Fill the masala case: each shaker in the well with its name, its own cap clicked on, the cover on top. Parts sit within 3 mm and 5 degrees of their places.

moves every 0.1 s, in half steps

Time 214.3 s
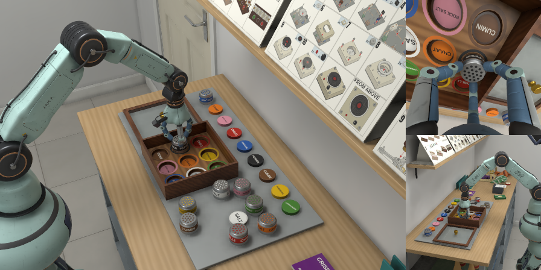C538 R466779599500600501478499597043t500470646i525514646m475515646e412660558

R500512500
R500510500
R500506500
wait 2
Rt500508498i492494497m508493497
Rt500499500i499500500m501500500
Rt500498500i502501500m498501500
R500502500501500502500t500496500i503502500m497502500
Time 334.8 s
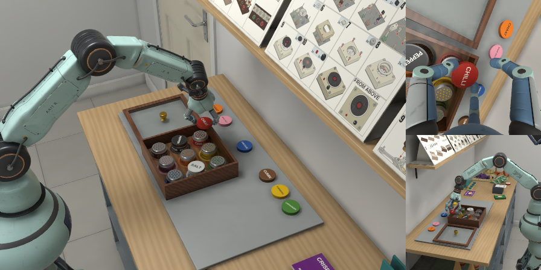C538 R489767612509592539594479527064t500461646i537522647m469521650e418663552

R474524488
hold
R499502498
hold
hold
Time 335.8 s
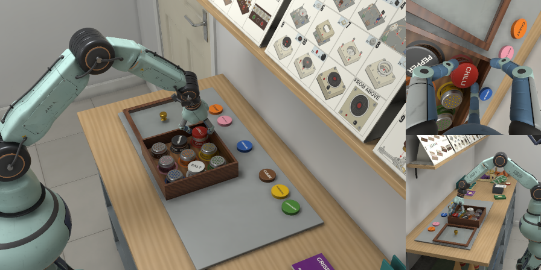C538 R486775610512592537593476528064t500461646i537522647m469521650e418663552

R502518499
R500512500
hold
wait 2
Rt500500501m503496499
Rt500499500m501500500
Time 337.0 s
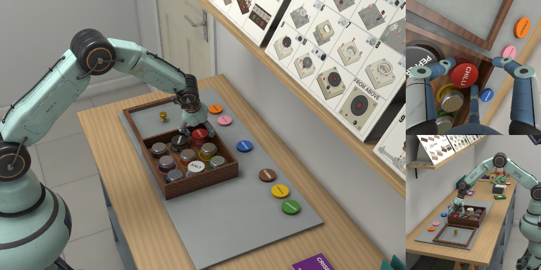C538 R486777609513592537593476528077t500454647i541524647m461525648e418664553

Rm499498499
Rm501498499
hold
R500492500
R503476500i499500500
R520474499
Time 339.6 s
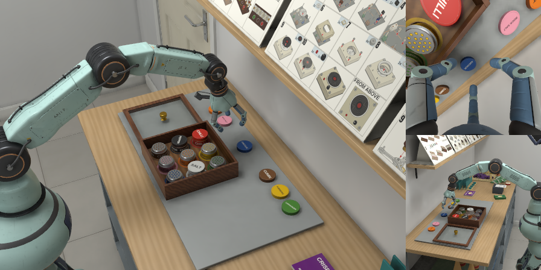C538 R512766605522596517577473558069t500457647i537521647m463521647e426676555

R543504492474476488500
R546506489474476488500
R547510490474478488500
R543520492479482492500
R536524493485486495500
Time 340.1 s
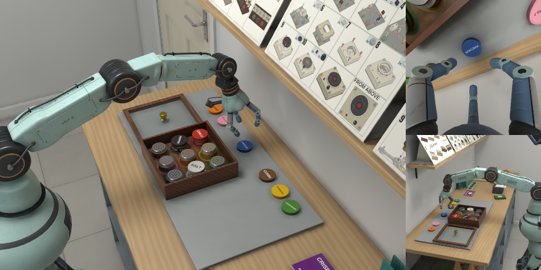C538 R525769601529596499559483579070t500457647i538522647m463522647e431692560

R522516494492494497500
R509506498
R500500500499500498500
R500500500
hold
hold
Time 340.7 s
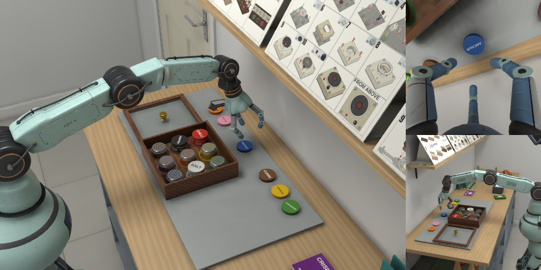C538 R527771601530595497557485581070t500457647i538522647m463522647e432698561

hold
R506522500
R511546501501500502500
R513564499503500503500
R510568499
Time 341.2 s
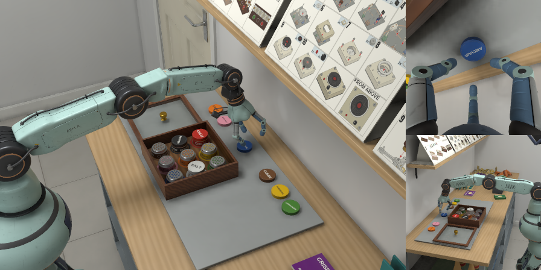C538 R528779601529596498558484580070t500457647i538522647m463522647e434707561

R504560499501500502500
R501544502
R501524502
R500512500
hold
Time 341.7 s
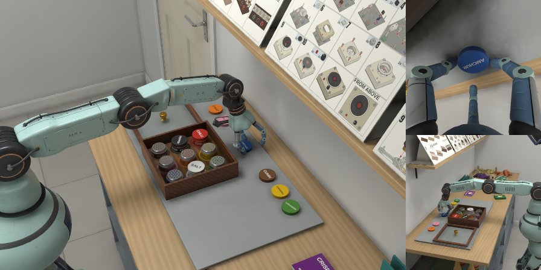C538 R529789601528596498558484580070t500457647i538522647m463522647e435717561

hold
Rt500499500
R501504502
hold
hold
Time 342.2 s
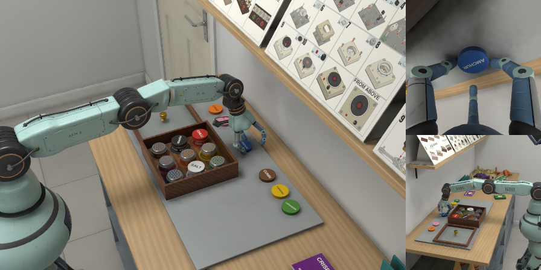C538 R529789601528596498558485580070t500457646i538521646m463522647e435717561

R500502500t500499500
hold
R501500502t500498500
hold
hold
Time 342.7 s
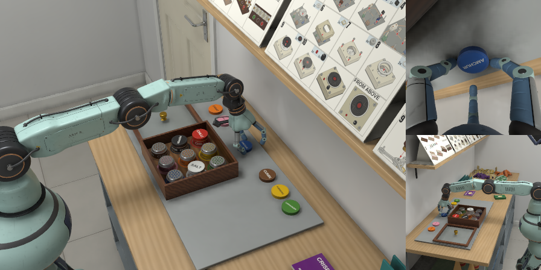C538 R529789601528596498558484580071t500456646i538522646m463522647e435717561

hold
Ri493496501
Rt500507501
Rt500511501i492496501
Rt500514500i492495500
R500502500t500514498i492494500
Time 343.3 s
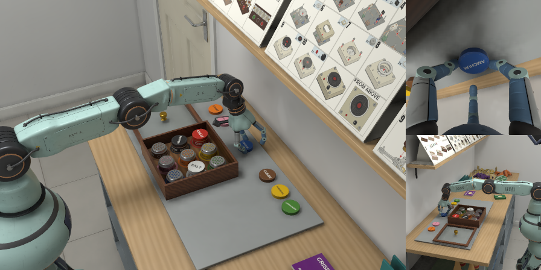C538 R529789601528596498558485580064t500462648i532522649m463522647e435717561

Rt500511497i492491499
Rt500508496
Rt500504496
Rt500501496
Rt500500497
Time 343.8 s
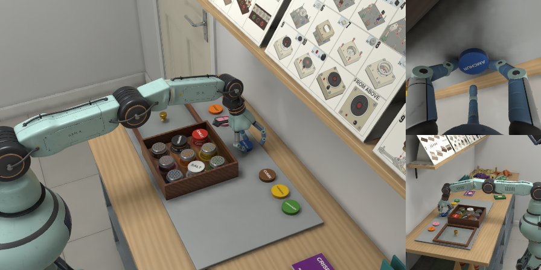C538 R529789601528596499558484580064t500461645i531522649m463522647e435716561

hold
hold
R502480499
R500454500
R500428500
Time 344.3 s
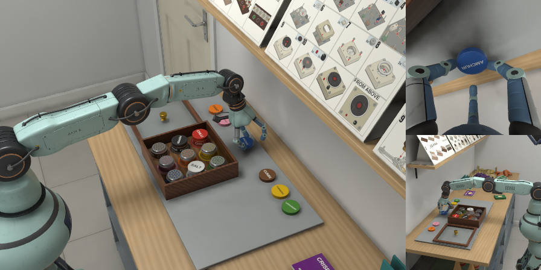C538 R529784601528596498558484580064t500458644i529520649m463522647e435713561

R496418498
R484432488
R472452480
R466462474
R453472464
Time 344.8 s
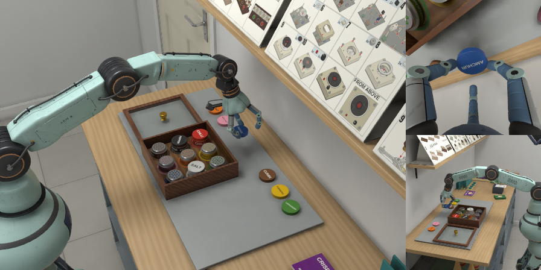C538 R523767596529596498558484580064t500458644i529520649m463522647e431689558

R435484450
R421492439
R416498438
R416502438
R419504438
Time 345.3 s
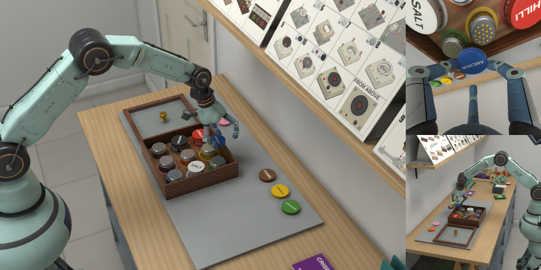C538 R502766580530596499557483580064t500458644i529520649m463522647e418661549

R419502438
R419502438
R419502438
R419502438
R422504441
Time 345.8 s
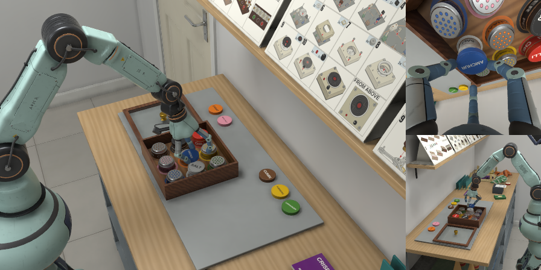C538 R482766565529596499558484580064t500458644i529520649m463522647e405646540

R429510446
R443516456
R462522472
R480520486
R493510495500502503500
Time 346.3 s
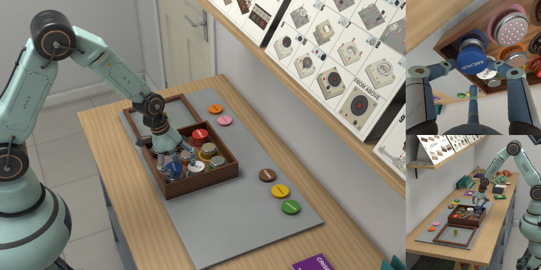C538 R469770555529596498558484580064t500458644i529520649m463522647e400641536

hold
hold
hold
R500510500503500503500
R500520500505500506500
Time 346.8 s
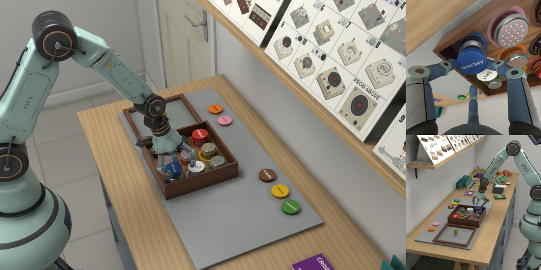C538 R469772555526596499559484579064t500458644i529520649m463522647e401642536

R503522500
R501518502503500500500
R498518501
R499516498
R500510500
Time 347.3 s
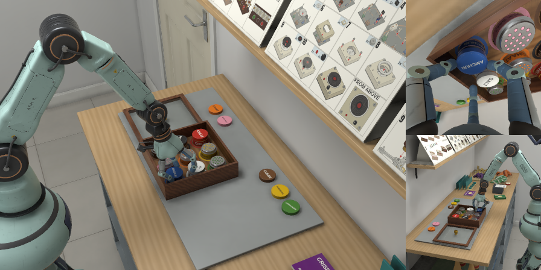C538 R469777555526597501559483579064t500458644i529520649m463522647e405645536

R500504500
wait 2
Rt500502499i498496499
Rt500499500i499500500
Rt500498500i502501500m498501500
Rt500496500i504502500m496502500
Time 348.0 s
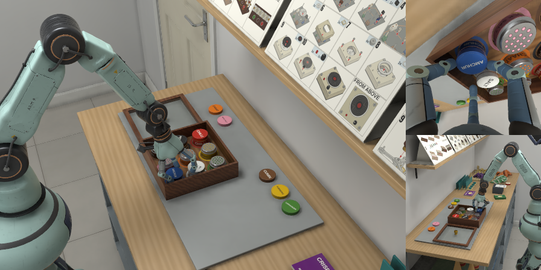C538 R469777555526597501559483579066t500456644i530520649m462522647e405645537

Rt500493501i511505499m495503500
Rt500494502i513505498m498501500
Rt500500502i508503498
Ri503500499
Rt500502501i500499499
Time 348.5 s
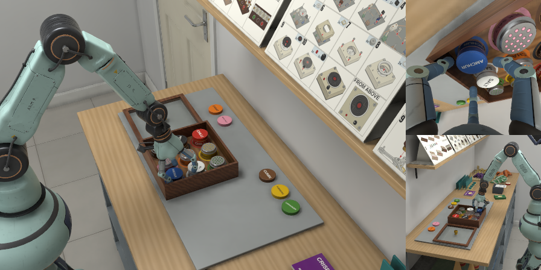C538 R469777555526597501559483579080t500452646i541525647m459524647e405645537

hold
R500492500
R500476503
R504474517
R511486543
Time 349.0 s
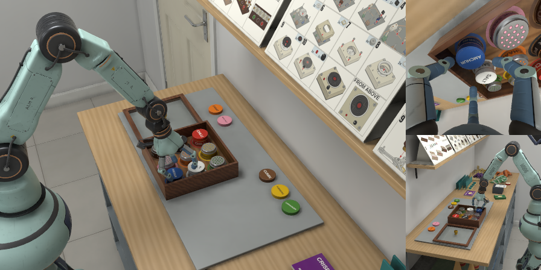C538 R469773556526597501559483579079t500453647i541524647m459524647e403643536

R514500549
R510508536
R504512520
R501512507
R501514502
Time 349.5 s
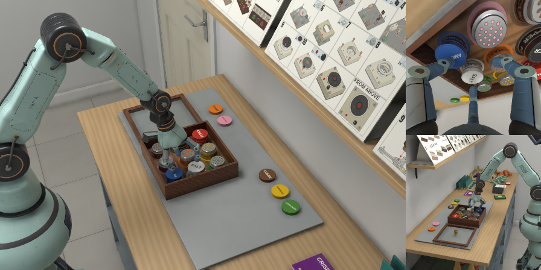C538 R471774564526597501559484579079t500452646i541524647m459524647e405646541

R501518502
R501518502
hold
hold
R504492502t500504501i496498500m504498500
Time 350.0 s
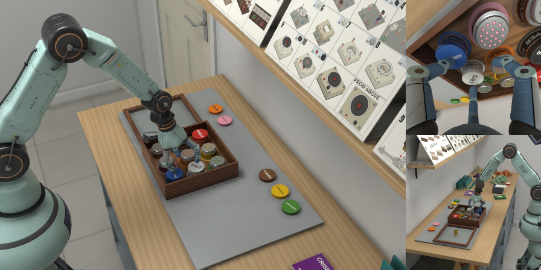C538 R471775564525597499559486580078t500453646i541524647m459524647e405647541

R515470502506500498500t500506500i493496499m508496499
R545458500503494497500t500514498i482490496m518490496
R574460497502486499500t500522494i473484491m527485491
R597476498502480499500t500496501i504502501m495503501
R605492499500478497500
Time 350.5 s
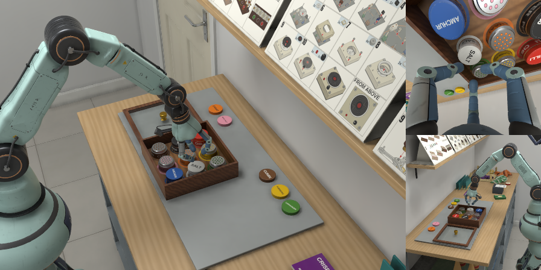C538 R486766564525597503551484584036t500470644i521512642m479512642e409648539

R606500497500476497500
R605500496500474497500
R604500497499472496500
R606502497500472494500
R608502499500474494500
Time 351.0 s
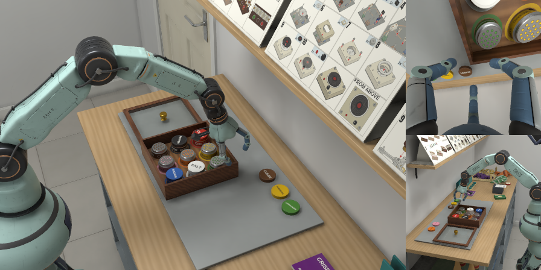C538 R515766564526596509528484595070t500457647i537521646m463522647e425664538

R606504497500476494500
R602506498500480494500
R594510498499484496500
R572518498499490496500
R547522499499494496500
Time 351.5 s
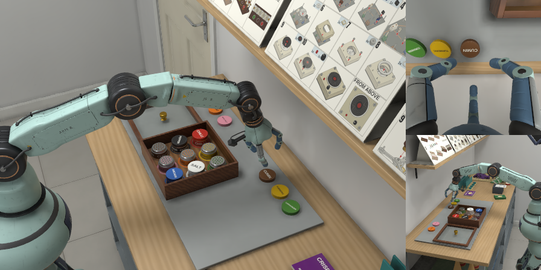C538 R539768563526596513511484598070t500457647i537521646m463522647e440692537

R524514500
hold
R500500500502500499500
hold
hold
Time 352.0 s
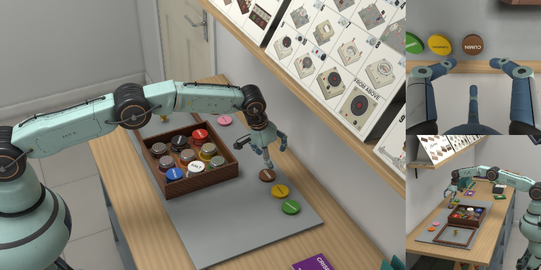C538 R543771563527595513509484598070t500457647i537521646m463522647e442698536

hold
R505522503
R511544504
R512564505
R508568503
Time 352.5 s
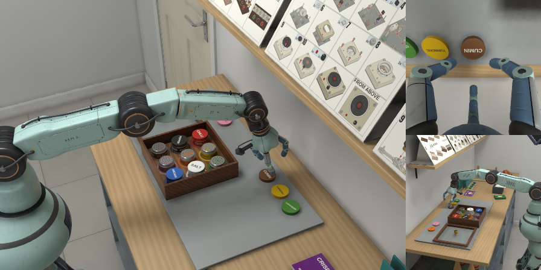C538 R545779564527595513509484598070t500457647i537521646m463522647e443707537

R504560502
R503542500
R501524502
R500512500
hold
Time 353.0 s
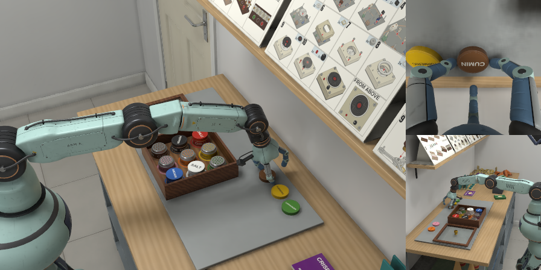C538 R545789564527595513509484598070t500457647i537521646m463522647e444715537

hold
hold
R500502500
R500500500
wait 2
Rt500502500i493496501
Rt500506500
Rt500509500i493496501
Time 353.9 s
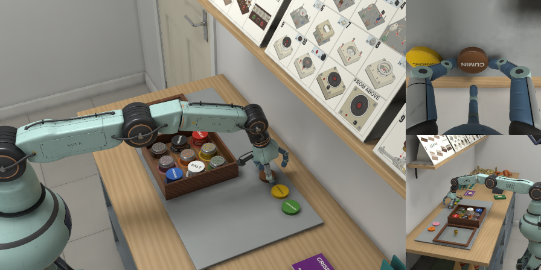C538 R545789564527595513509484598066t500458647i533520647m463522647e444715537

R501500502t500511500i493495501
Rt500511499i493493501
Ri493491499
Rt500508497
R500502500498502501500t500506496
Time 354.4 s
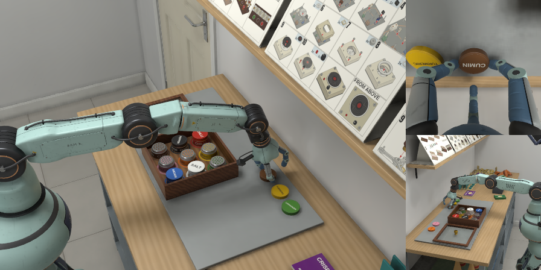C538 R545788564527595513509483598064t500462647i532522649m463522647e444715537

Rt500505495
R501502502500500500500t500504496
hold
hold
R502476499
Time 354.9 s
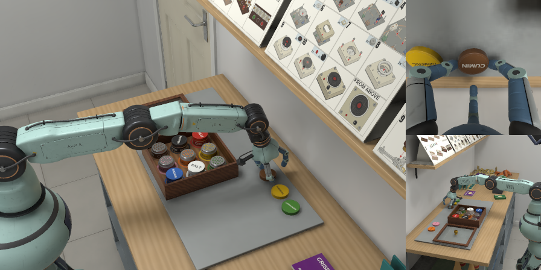C538 R545789564527595513510484598064t500461644i532521649m463522647e444717537

R500448500
R497418500
R490410504
R470426511500496500500
R448454516498494501500
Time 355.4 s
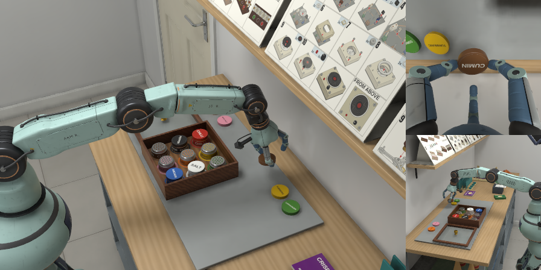C538 R544771565527595513509484598064t500461644i532521649m463522647e441698538

R435468520498492501500
R419482526498488501500
R402494530500486503500
R393500532500484503500
R393502535498482501500
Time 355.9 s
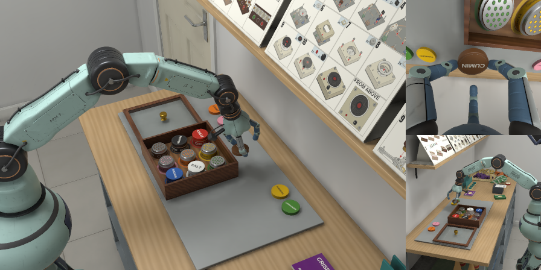C538 R519766573526595516498484599064t500461644i532521649m463522647e427669540

R394502534500480503500
R394502534500480503500
R396502533500480503500
R397502534500478503500
R397502534500480500500
